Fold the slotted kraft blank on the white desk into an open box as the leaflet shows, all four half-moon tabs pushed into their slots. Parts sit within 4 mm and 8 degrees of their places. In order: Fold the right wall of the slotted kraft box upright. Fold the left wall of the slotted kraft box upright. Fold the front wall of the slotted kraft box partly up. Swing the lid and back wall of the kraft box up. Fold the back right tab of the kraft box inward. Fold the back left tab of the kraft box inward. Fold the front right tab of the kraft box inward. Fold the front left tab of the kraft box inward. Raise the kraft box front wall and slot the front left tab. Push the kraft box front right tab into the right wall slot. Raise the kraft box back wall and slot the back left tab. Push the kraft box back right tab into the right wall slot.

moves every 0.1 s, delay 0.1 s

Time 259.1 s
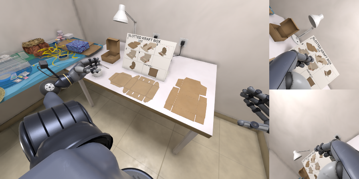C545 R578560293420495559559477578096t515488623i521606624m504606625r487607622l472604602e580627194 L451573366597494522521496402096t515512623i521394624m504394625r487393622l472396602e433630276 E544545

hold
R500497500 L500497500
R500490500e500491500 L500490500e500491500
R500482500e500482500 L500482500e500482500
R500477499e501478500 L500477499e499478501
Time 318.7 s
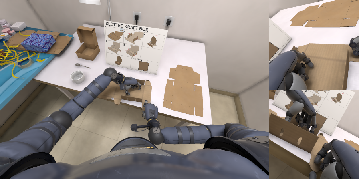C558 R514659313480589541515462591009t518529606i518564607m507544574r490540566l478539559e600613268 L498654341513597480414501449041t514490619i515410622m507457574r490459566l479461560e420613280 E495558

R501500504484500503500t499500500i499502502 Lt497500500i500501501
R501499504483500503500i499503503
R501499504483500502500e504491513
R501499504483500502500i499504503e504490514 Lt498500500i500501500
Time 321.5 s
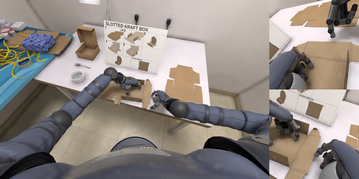C558 R527647321457590507516500599048t515504624i515590625m507544574r490540566l478539559e620593269 L498654341512597480414500449041t514489620i515411622m507457574r490459566l479461560e420613280 E495558

R510505504501500507500
R508507504501500508500
R506509503501500508500 Li500507500
R503511503501500507500 Lt498500500
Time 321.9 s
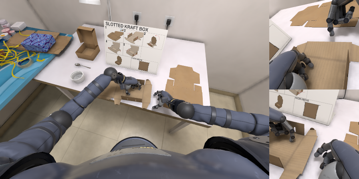C558 R531649322447584508516500599048t515504624i515590625m507544574r490540566l478539559e624588264 L499653341513597480414501449041t514490620i515411623m507457574r490459566l479461560e420613280 E495558

R499512503501500506500
R492510503500500504500
R488507503e493510505 Lt498500500i500507500
R491504502e495506506
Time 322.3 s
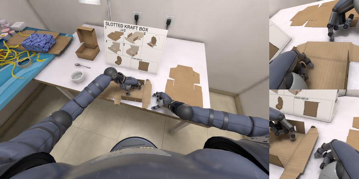C558 R529653323440580509516501599048t515504624i515590625m507544574r490540566l478539559e624590262 L498654341512597480414500449041t514490620i515412622m507457574r490459566l479461560e420613280 E495558

hold
Lt496500500
hold
Rt499499500
R497501502
R494500502 Lt497499501
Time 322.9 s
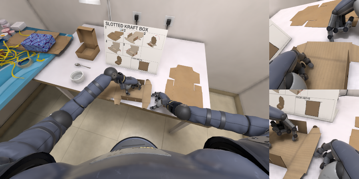C558 R527653323440580509516501599048t516504624i515590625m507544574r490540566l478539559e623591264 L499653341512597480414500449041t514490620i515412622m507457574r490459566l479461560e420613281 E495558

R492497502i499499500 Li501507501
R492493502 Lt497499500
R490491502503500500500
R487492502505500499500i501500500
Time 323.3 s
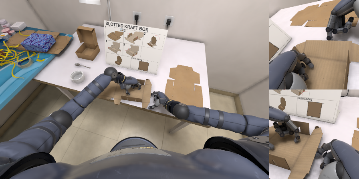C558 R525652323441580509516501599048t515503624i514590625m507544574r490540566l478539559e621593265 L498653341512597480414500449040t514490620i515413623m507457574r490459566l479461560e420613281 E495558

R485493502506500499500 Li500505500
R484494503508500499500 Li500504500
R484495502509501497500 Lt496498500
R486495501509503495500
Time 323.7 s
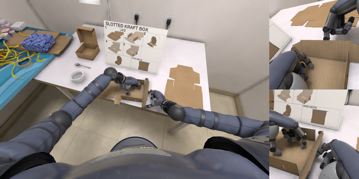C558 R519648324442579517516491598049t515503624i515590625m507544574r490540566l478539559e617598265 L498653341513597480414501449040t514490620i515413623m507457574r490459566l479461560e420613280 E495558

R490497500506507498500i501500501
R494499500503510501500 Li500504501
R495501501501510502500e486514496 Lt496499500
R494501501501511502500i500499500e485514497
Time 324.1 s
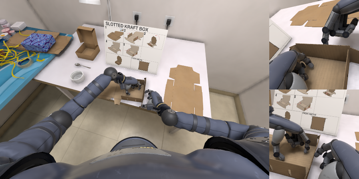C558 R515647324447579530525481595049t515503624i515590625m507544574r490540566l478539559e611606262 L498653341512597480414500449040t514489620i515412622m507457574r490459566l479461560e420613281 E495558

R493501502501513502500t501500500e480519494 Lt496500500i500503500
R492501503501514502500e476522493
R493502505500512502500t501501500
R494502507500508501500
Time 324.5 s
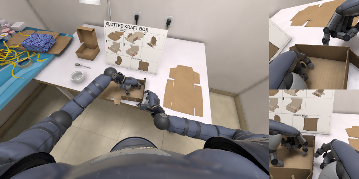C558 R512647325450577541543481588048t515503624i515589625m507544574r490540566l478539559e602614261 L498654341512597480414500449040t514489620i515412622m507457574r490459566l479461560e420613280 E495558

R496501508500505500500
R498501509500504500500
R500501511 Lt496501500
R501500511 Li500502501
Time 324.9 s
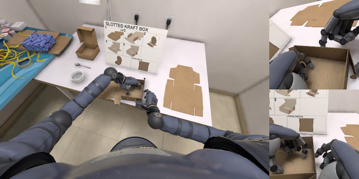C558 R511647328454576545551481584048t515504624i515589625m507544574r490540566l478539559e597618260 L498654341512597480414500449040t514489620i515412622m507457574r490459566l479461560e420613281 E495558

R501500507500500500500i501501499 Lt497501500
hold
Lt497500500
Rt501503500
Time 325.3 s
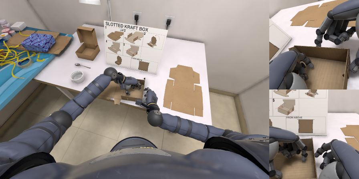C558 R511647330454576546552481584050t515502624i515590624m507544574r490540566l478539559e596618261 L498654341513597480414501449040t514490620i515413623m507457574r490459566l479461560e420613280 E495558

R502501501500499500500t501501500i500503501 Li501501500
R510501496500493499500t502501500
R518502492499487498500t501501501
R521501498498484498500 Li500501501
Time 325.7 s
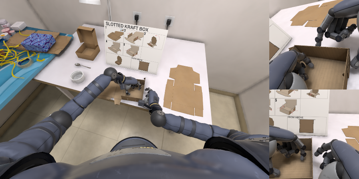C558 R514647329452577543545480587051t516502624i515593625m507544574r490540566l478539559e600615261 L499654341513597480414501449040t514489619i516412622m507457574r490459566l479461560e420613280 E495558

R520501510498483498500t499499500i500499500e535465512
R516500526498485498500e525468520
R512501538496489500500e514475523
R508501535492494505500e507481521
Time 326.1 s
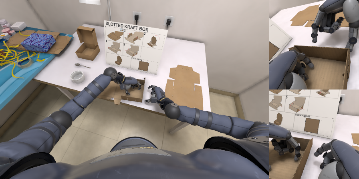C558 R521647335446579528524482595052t515501624i515592625m507544574r490540566l478539559e614602265 L498653341513597480414501449040t514490619i515413623m507457574r490459566l479461560e420613280 E495558

R505501526489498510500e505485516
R503501521487499512500 Li500499500
R503502520487499512500
R502502521487499512500
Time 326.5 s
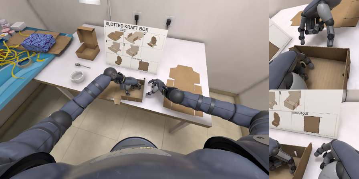C558 R523647345433573513521501598052t515501624i515592625m507544574r490540566l478539559e616595273 L498654341513597480414501449040t514489619i515412623m507457574r490459566l479461560e420613280 E495558

R501501520488499512500
R497500516492498508500
R492501511497495503500 Li499499501
R490502507499492501500
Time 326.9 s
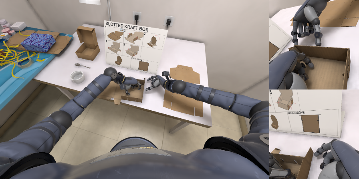C558 R521647352423564500515518597052t515501624i515592625m507544574r490540566l478539559e615589282 L498654341513597480414501449040t514489619i515412622m507457574r490459566l479461560e420613280 E495558

R493501504500491501500
R496501503500490501500
R496502503500489501500 Li500499500
R494501503500489501500
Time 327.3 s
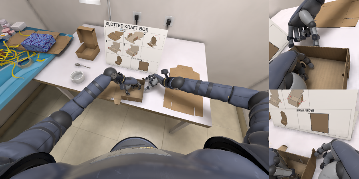C558 R518647353423563489500518598052t515501624i515592625m507544574r490540566l478539559e614582290 L498653341513597480414501449040t513489619i515412623m507457574r490459566l479461560e420613280 E495558

R491501501499489501500
R492501501499490501500 Li500499500
R495501501500492500500
R496501498500494500500
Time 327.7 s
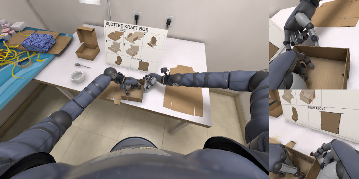C558 R516647353424562478487518598052t514501624i515592625m507544574r490540566l478539559e610570301 L498654341513597480414501449040t514489619i515412622m507457574r490459566l479461560e420613280 E495558

R496501495500495500500
R497501494
R497502492499499500500 Lt498501501i500498501
R498502492499499500500t502500501
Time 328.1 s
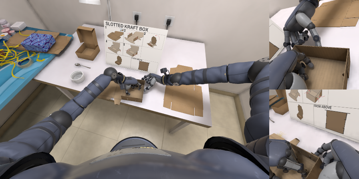C558 R515647350426562474481517597052t514501624i515593625m507544574r490540566l478539559e606563306 L498654341512597480414500449040t514489619i515412622m507457574r490459566l479461560e420613280 E495558

hold
Ri500497501 Lt497501500
Rt502501500i500496501
Rt501501500i500494501
R501499502t501502500i500493501 L498511498t498504504i499495503
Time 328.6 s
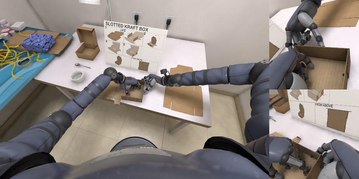C558 R514647349426562474480517596053t515501625i515595625m507544574r490540566l478539559e607564305 L498653341513597480414501449040t514489620i515412623m507457574r490459566l479461560e420613280 E495558

R507492506t501500500i500495501 L498509498t496504504
R510484509501499498500t500498500i500499500 L498505498t497503504i499494502
R506479506503496495500t500497500i500502500 L498497498t499505502i500493500
R498478501505493493500 L492487497500499499500t500507501i500496500
